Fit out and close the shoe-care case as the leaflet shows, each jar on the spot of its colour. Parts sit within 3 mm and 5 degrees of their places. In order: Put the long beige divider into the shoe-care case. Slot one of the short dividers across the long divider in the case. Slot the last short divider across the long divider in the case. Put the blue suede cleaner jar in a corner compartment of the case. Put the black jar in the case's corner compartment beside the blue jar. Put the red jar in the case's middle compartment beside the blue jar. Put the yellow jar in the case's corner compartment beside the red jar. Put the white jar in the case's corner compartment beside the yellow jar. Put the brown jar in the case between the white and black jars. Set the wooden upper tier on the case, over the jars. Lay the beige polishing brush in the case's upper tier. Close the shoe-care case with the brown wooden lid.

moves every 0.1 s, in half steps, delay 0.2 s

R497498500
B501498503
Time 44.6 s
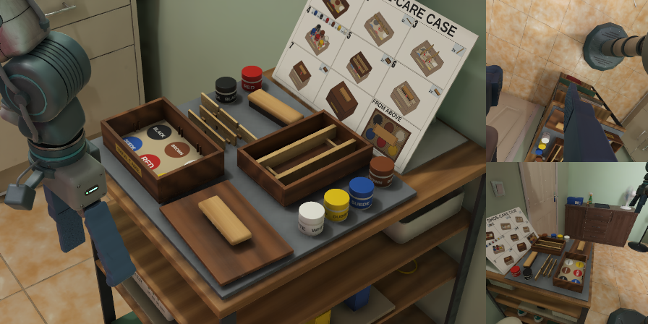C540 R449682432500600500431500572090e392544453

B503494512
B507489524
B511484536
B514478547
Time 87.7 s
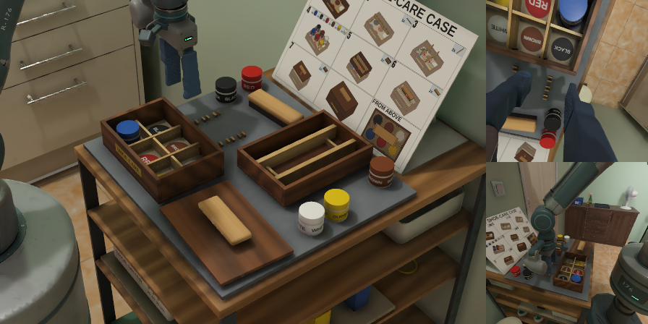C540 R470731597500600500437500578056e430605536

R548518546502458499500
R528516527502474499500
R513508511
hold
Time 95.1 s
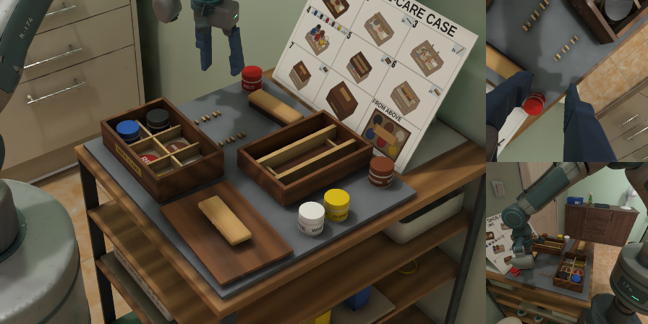C540 R484731610499600499409499542056e438617544

R551520549
R531518529
R512508512
R502500504
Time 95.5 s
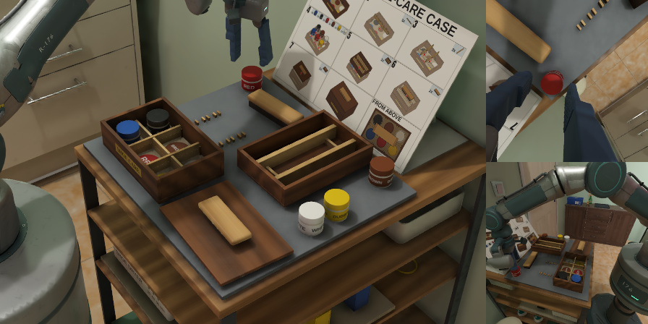C540 R500734625499600499409499542056e447635553

R497496499
hold
R497500499
R497512499
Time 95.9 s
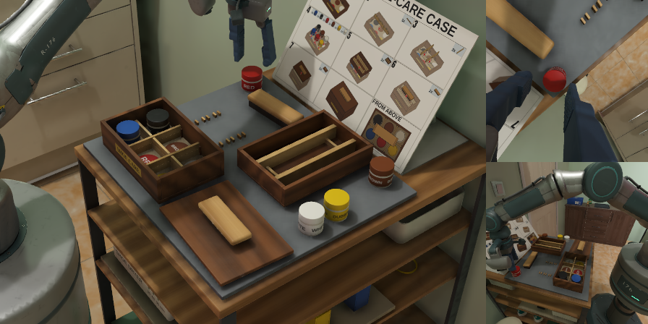C540 R501735626500600500409500542056e448638554

R496526500499498498500
R496528500
R497524499
R498520496
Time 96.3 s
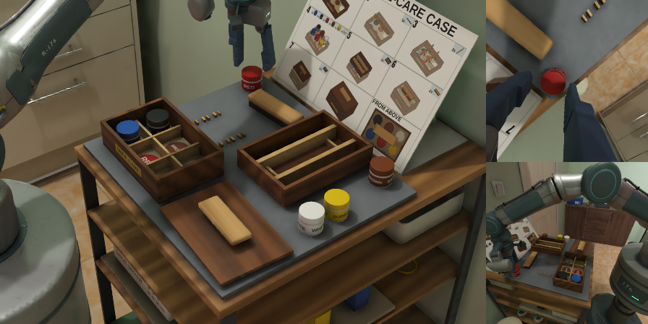C540 R501739627500600500409500541056e448640555

R500518496
R501512497
R501504497
R500498496
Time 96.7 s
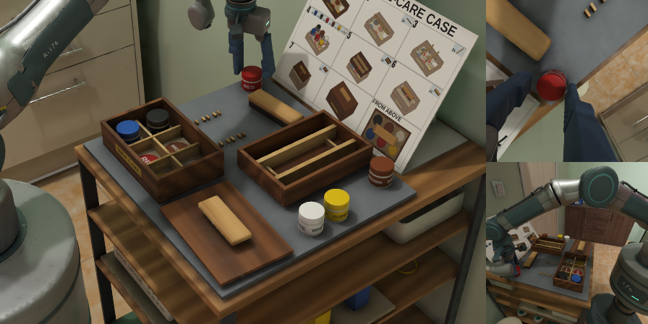C540 R501744626500600500409501541056e449642556

R498496496500500500460
R498496496500500500460
R497498499500500500460
R497498499500500500490
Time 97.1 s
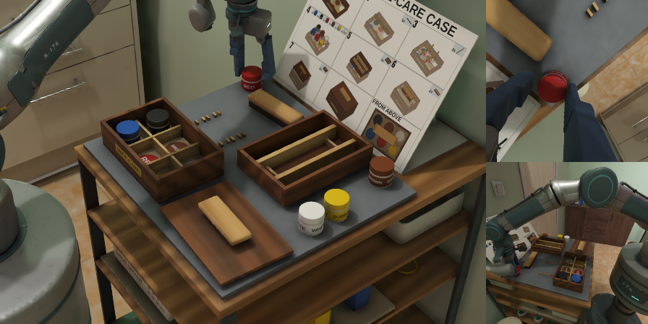C540 R502745626500600500409501541046e449643556

R497498499502500499490
R497498499502500499490
hold
hold
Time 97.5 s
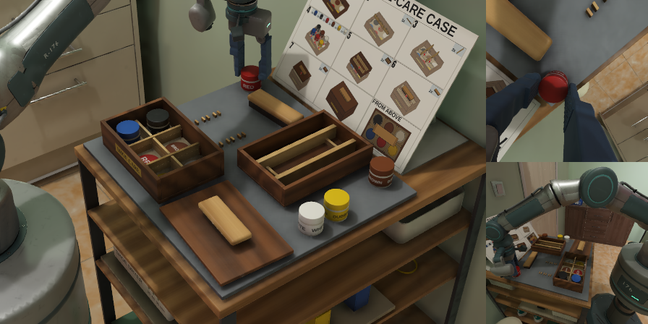C540 R502745626501600500409500541044e449643555

hold
hold
R498474496
R496448495
R489412485500502500500
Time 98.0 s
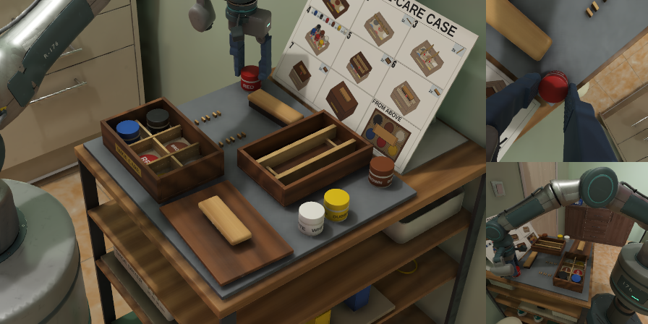C540 R502744626500600500409500541044e449643555

R478400471
R458414447500504500500
R440450424498506501500
R430476409498508501500
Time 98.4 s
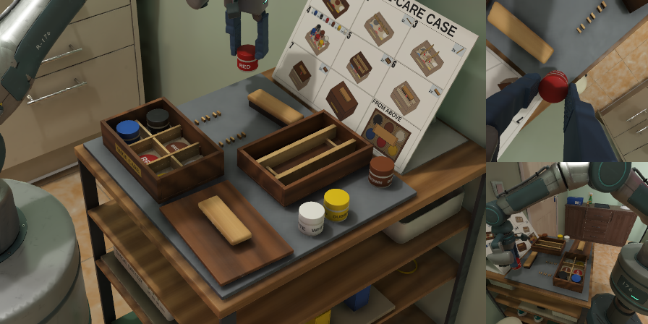C540 R499727622501600501409500542044e446632551

R425492403498508501500
R421498399498508501500
R420498397498506501500
R421496398500508500500
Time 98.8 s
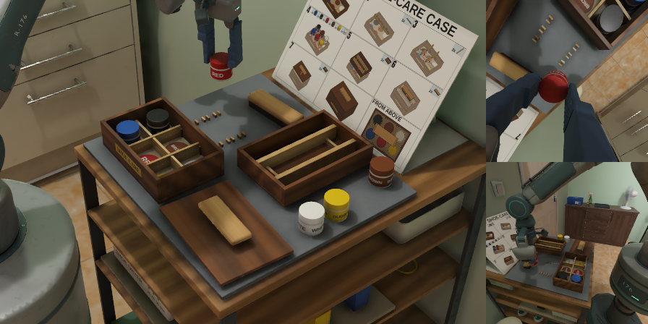C540 R486723606501600500412500547044e437611539

R421496397498508501500
R420496399498508501500
R422498400498508501500
R426506405498506501500
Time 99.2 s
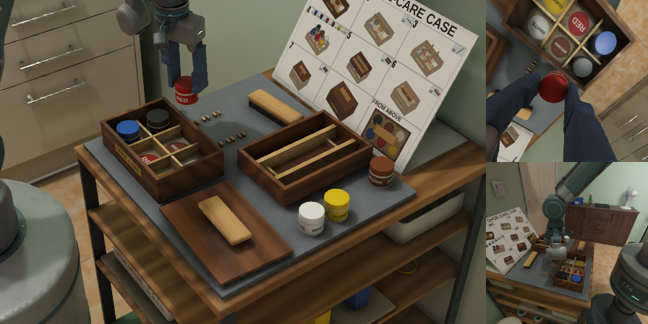C540 R467723582501600500415501552044e426597525

R436514416499506503500
R452516438
R469516461498504501500
R485508481
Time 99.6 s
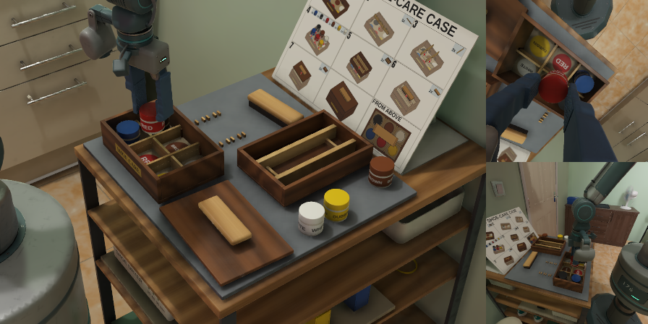C540 R453726563500600501417500556044e417589513

R495502493
hold
hold
R499512498
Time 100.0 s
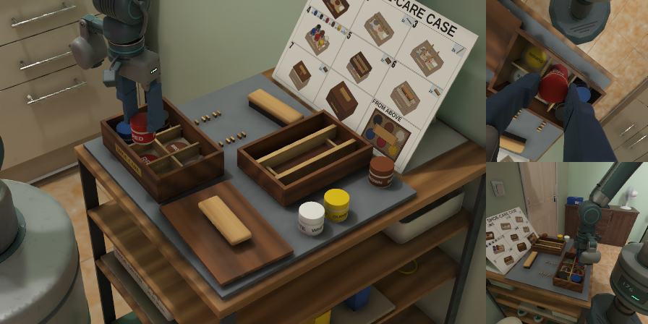C540 R450728559500600500418500557044e416588512

R497530500
R497552500
R499562498
R498550497
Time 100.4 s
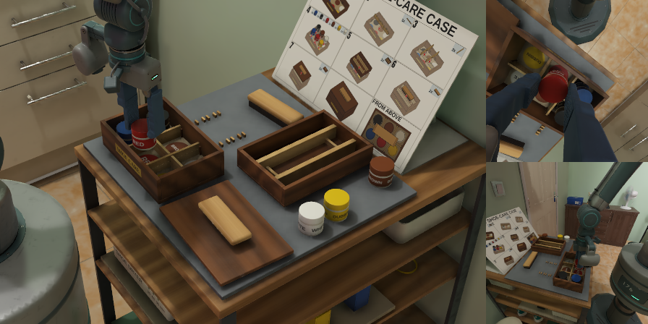C540 R450732559500600500418500557044e418590514

R498528497
R498510497
R499504498502500499510
R500500500500500500505
